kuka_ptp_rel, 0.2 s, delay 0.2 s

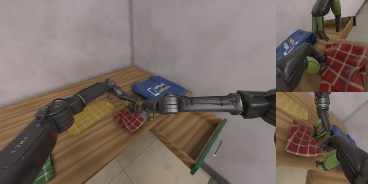R joints 98 36 -108 113 47 -51 70, 507 -48 845, 12 7 -99, 88 45 14, 46, tips 15 16 124, 21 77 125, 4 77 125, -12 78 121, -28 80 109. L joints 80 14 -89 40 132 -70 -67, 579 28 802, -18 -18 -97, -10 98 -17, 0, tips 15 -36 124, 21 -51 126, 4 -48 126, -13 -47 122, -28 -49 109. Torso joints 310. Base. Head 0 36. Camera 111 0 1294, 81 0 -59, 0 -100 0

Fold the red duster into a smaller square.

R: PTP_REL {A1 1.72, A2 -0.45, A3 -3.38, A4 -3.48, A5 6.90, A6 8.15, A7 -10.93}
R: GRIP(46.2)
L: PTP_REL {A1 -0.05, A2 -0.02, A3 -0.01, A4 -0.04, A5 0.00, A6 0.03, A7 -0.06}
L: GRIP(0.4)
